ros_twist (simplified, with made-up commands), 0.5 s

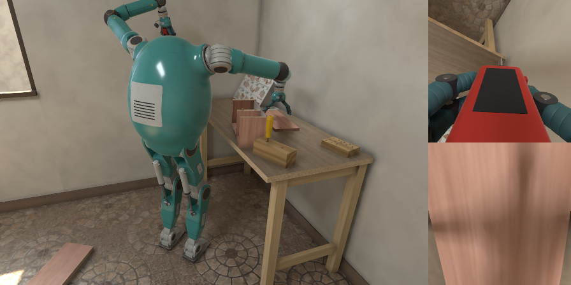R 553 -368 807, 0 1 -100, 63 -78 0, 126, tips 0 -87 137, 12 86 139, -12 86 139. L 422 352 1230, 31 3 -95, 21 97 10, 35, tips 0 26 144, 12 -26 146, -12 -26 146. Base. Camera -1043 -800 1325, 80 44 -41, 49 -87 1

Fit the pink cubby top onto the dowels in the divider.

right_twist: {linear: {x: 0.001, y: 0.000, z: -0.014}, angular: {x: -0.01, y: 0.00, z: 0.00}}
right_gripper: {position: 0.126}
right_thumb: {thumb_x: 0.000, thumb_y: -0.007, thumb_z: -0.003}
right_index: {index_x: 0.000, index_y: 0.006, index_z: -0.003}
right_middle: {middle_x: 0.000, middle_y: 0.006, middle_z: -0.002}
left_twist: {linear: {x: 0.000, y: 0.000, z: 0.000}, angular: {x: 0.00, y: 0.00, z: 0.00}}
left_gripper: {position: 0.020}
left_thumb: {thumb_x: 0.000, thumb_y: 0.000, thumb_z: 0.000}
left_index: {index_x: 0.000, index_y: 0.000, index_z: 0.000}
left_middle: {middle_x: 0.000, middle_y: 0.000, middle_z: 0.000}
cmd_vel: {linear: {x: 0.000, y: 0.000}, angular: {z: 0.000}}
